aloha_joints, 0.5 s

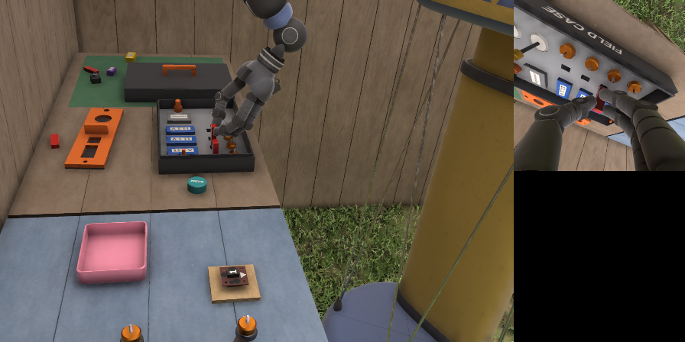R joints 78 55 -135 131 -31 -72 45, 515 -331 876, 54 -16 -83, -1 98 -20, 6, tips 0 -16 177, 15 8 177, -15 17 179. Torso joints 910. Base. Camera 1038 614 1412, -48 -71 -52, -85 52 7
[1.362, 0.955, -2.352, 2.283, -0.535, -1.251, 0.790, 0.04, 0.000, -0.016, 0.177, 0.015, 0.008, 0.177, -0.015, 0.017, 0.179, 0.910, 0.000, 0.000, 0.000]

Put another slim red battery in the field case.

[1.329, 0.977, -2.344, 2.268, -0.398, -1.246, 0.636, 0.00, 0.000, -0.012, 0.176, 0.015, 0.008, 0.177, -0.015, 0.011, 0.177, 0.912, 0.000, 0.000, 0.000]
